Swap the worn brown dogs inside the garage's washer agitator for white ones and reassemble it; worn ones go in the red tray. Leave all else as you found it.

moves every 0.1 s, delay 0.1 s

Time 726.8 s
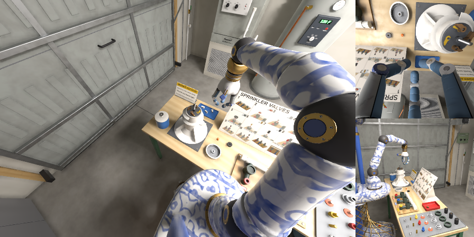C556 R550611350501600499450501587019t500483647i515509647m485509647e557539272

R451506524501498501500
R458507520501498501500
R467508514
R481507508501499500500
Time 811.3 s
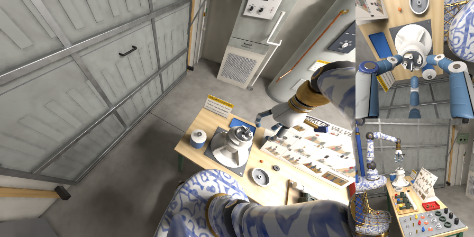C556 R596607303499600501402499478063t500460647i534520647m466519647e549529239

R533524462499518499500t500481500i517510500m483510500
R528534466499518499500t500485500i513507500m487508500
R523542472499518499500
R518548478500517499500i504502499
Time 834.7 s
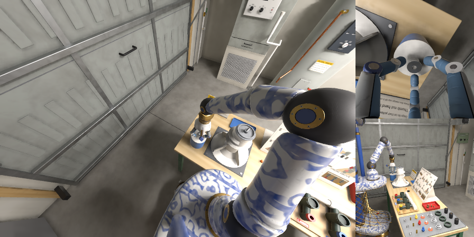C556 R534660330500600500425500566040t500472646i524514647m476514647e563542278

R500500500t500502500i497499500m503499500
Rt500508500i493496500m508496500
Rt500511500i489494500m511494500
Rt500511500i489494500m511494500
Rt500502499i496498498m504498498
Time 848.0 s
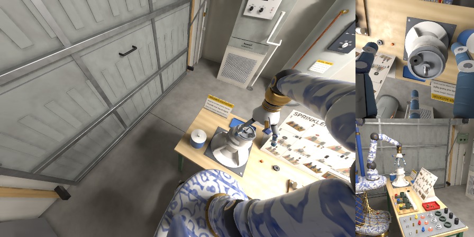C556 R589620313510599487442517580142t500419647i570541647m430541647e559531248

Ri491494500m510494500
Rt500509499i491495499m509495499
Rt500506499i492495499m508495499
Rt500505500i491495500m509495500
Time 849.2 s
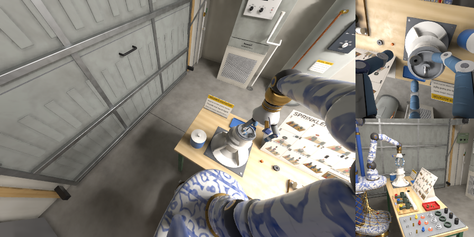C556 R589620313510599487442517580071t500449647i535520643m465520642e559531248

Rt500510496i490494490m510494490
Rt500512492i496498494m504498494
Rt500512489i497498498m503498498
Rt500512489i498499499m502499499
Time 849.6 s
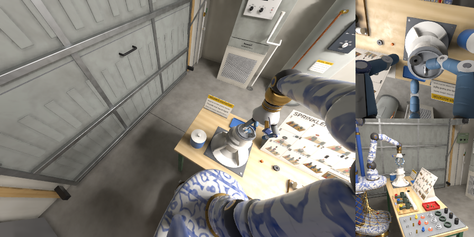C556 R589620313510599487442517580049t500463639i527515633m473515633e559531248

Rt500508497i497499499
Rt500500503i494497498m506497498
Rt500496502i499499500m501499500
Rt500500497
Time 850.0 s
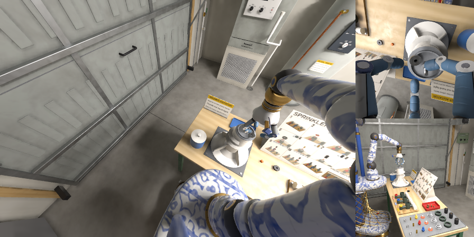C556 R589620313510599487442517580040t500467638i522513631m477513632e559531248

Rt500504495i502501501
hold
Rt500500499i498499499m502499499
Rt500502499i500500501m500500501
hold
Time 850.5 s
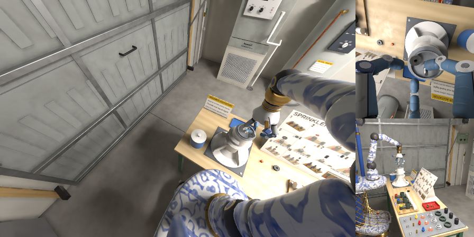C556 R589620313510599487442517580039t500471633i523513632m477513632e559531248

Rt500502500i501501501m499501501
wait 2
R500505501498499498500t500501500i499499499m501499499
R500511502496498497500t500503499i496497498m504497498
R500515502495497497500t500502500i498498500m502499500
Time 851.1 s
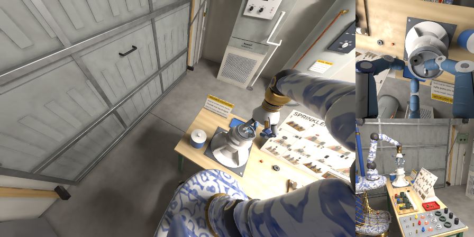C556 R589622313512598485441519579039t500472633i524514633m476514633e561532250

R500514500496498497500t500501499i498499499m502499499
R500511499497499498500t500503498i496498498m504498498
R501508499t500499500i499500500m501500500
Rt500502500i497498499m503498499
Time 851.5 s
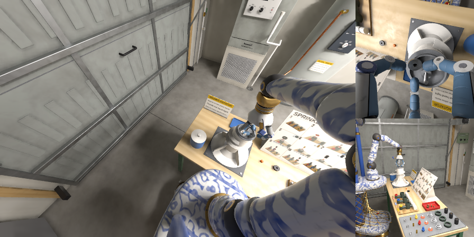C556 R589627313515597480440525576031t500475631i520511631m480511631e564533254

Rt500500502i502501502m498501502
Rt500500501
hold
R500500500
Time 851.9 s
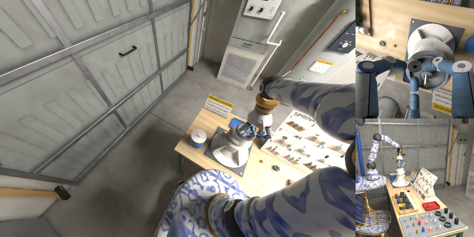C556 R589627313515597480440525576033t500475633i521512633m479512633e564533254

R500501499
R500502499
R501503499
R501503500
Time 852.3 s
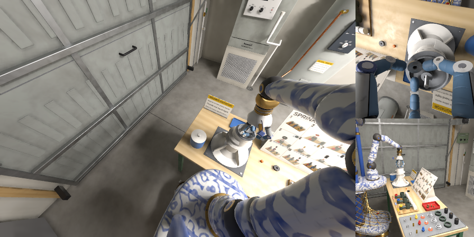C556 R589628312515597480440525576033t500475633i521512633m479512633e564533254

R500503500
R500503499
R500503499
R501503499
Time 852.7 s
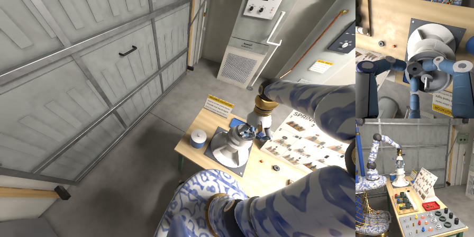C556 R590630312515597480440525576033t500475633i521512633m479512633e564533254

hold
R500500500
hold
hold
hold
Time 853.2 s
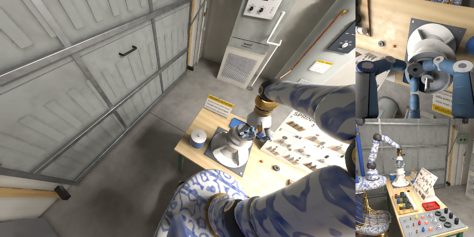C556 R590630312515597480440525576033t500475633i521512633m479512633e564533254

hold
Rm499501500
Ri501501500
hold
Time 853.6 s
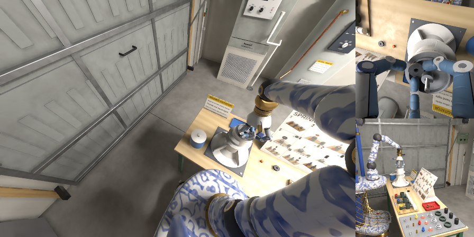C556 R590630312515597480440525576033t500475633i521512633m479512633e564533254

hold
Rt500501500i500501500
Rt500507500i495497500m505497500
Rt500512500i490494500m510494500
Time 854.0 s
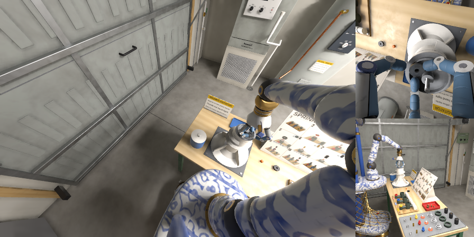C556 R590630312515597480440525576034t500475633i522513632m478513632e564533254

Rt500501499i498498499m502498499
Rt500501498i496498497m504498497
hold
Rt500504499i495498498m505498498
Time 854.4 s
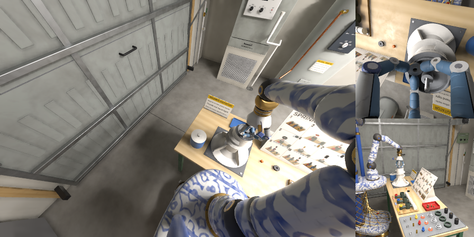C556 R590630312515597480440525576023t500480632i517510632m483510632e564533254

hold
hold
R500501500
Ri495497497
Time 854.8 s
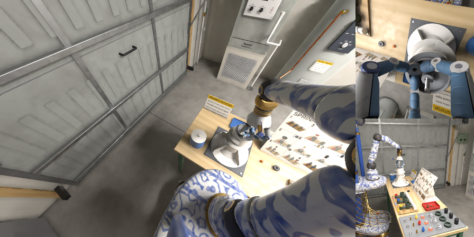C556 R590630312515597480440525576023t500481632i517510632m483510632e564533254

hold
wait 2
R500497501
R499494501
R499493501
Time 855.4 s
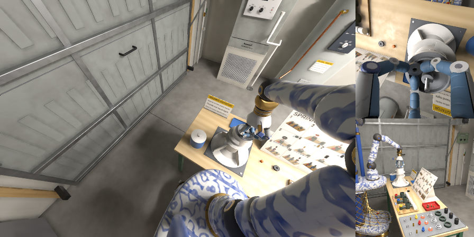C556 R589629312515597480440525576023t500481632i517510632m483510632e564533254

R499492501501500501500
R500490501503499502500
R500489501505497504500
R499488500507496506500
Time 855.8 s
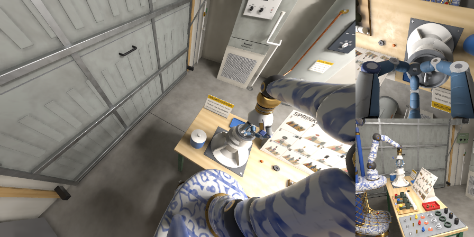C556 R589625313514598483439522576023t500481633i517510632m483510632e562532251

R500486499509495508500
R501486499511495509500
R501487499510495509500
R501492500506497506500
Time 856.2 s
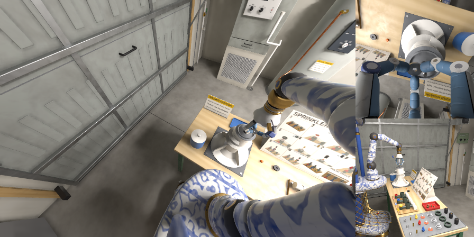C556 R589621313505600495433507574023t500481633i517510632m483510632e557531246

R500497500
hold
hold
R497500503501500500500
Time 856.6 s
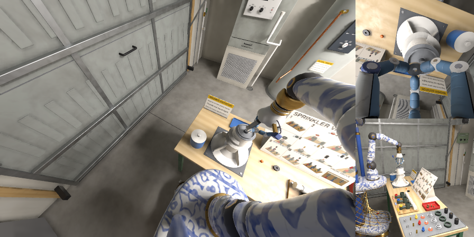C556 R589619313499600500431499572023t500481633i517510632m483510632e556530244

R494500507
R492500510501500501500
R492501510502500501500
R494502507
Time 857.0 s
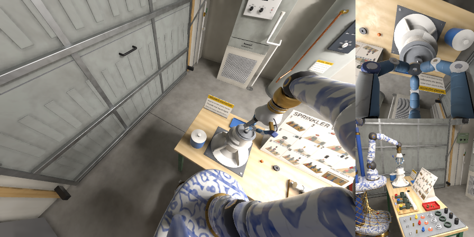C556 R586619316499600501431498572023t500481633i517510632m483510632e556530245

R496503504
hold
R500501501
hold
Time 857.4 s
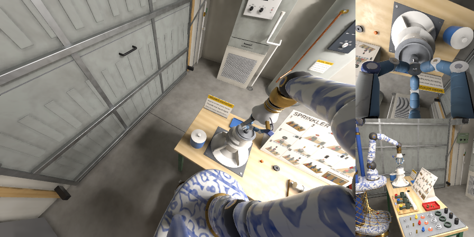C556 R585620318498600503431497572023t500481633i517510632m483510632e557530246

hold
R500501500
R500503500
R500504500
R500505500
R500505499
